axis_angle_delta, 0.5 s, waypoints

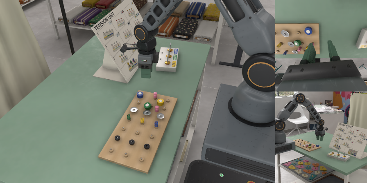R 479 -121 112, 0 0 -100, 21 -98 0, 38. Base. Camera 153 664 701, 33 -70 -63, -92 -40 -4

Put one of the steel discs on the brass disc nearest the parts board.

position: -0.1 14.2 -4.0; rotation: 0.99 -0.07 0.14 0.3
base: 0.0 0.0 0.0
